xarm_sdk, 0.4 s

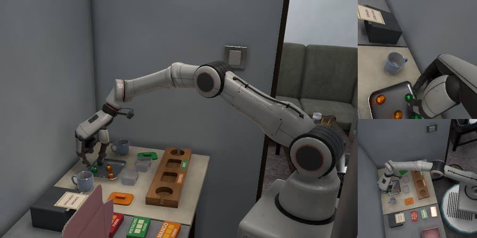R 827 91 52, 0 -1 -100, 46 89 0, 11, tips 21 43 177, 24 89 178, 7 62 106, -14 57 94, -30 55 85. Base. Camera -96 914 708, 51 -78 -37, -83 -56 4
arm.set_servo_cartesian([827.5, 90.9, 51.8, -179.7, 0.1, 152.6])
arm.set_gripper_position(69)
arm.move_thumb(21.4, 43.2, 176.6)
arm.move_index(24.0, 89.2, 177.8)
arm.move_middle(6.8, 62.1, 106.2)
arm.move_ring(-14.4, 57.0, 94.3)
arm.move_little(-29.9, 55.5, 85.0)
base.move(0.0, 0.0, 0.0)

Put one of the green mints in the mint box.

arm.set_servo_cartesian([826.1, 90.7, 47.8, -179.7, 0.1, 152.6])
arm.set_gripper_position(72)
arm.move_thumb(21.1, 43.5, 177.0)
arm.move_index(24.9, 90.1, 177.7)
arm.move_middle(6.5, 62.1, 106.0)
arm.move_ring(-14.5, 57.0, 94.3)
arm.move_little(-29.3, 55.5, 85.0)
base.move(-0.2, -0.2, 0.0)
